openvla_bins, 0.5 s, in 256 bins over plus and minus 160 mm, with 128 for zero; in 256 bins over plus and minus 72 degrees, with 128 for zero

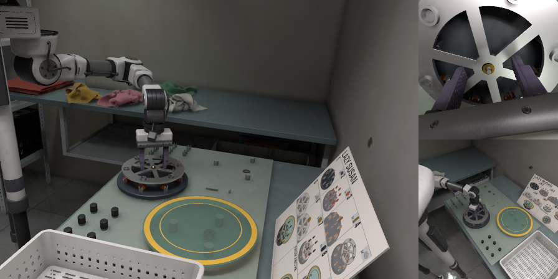R -184 85 1134, -7 93 36, -95 4 -31, 62. Base. Camera 579, 7 -93 -36

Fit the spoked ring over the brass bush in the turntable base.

205 110 152 129 110 121 101 128 128 128
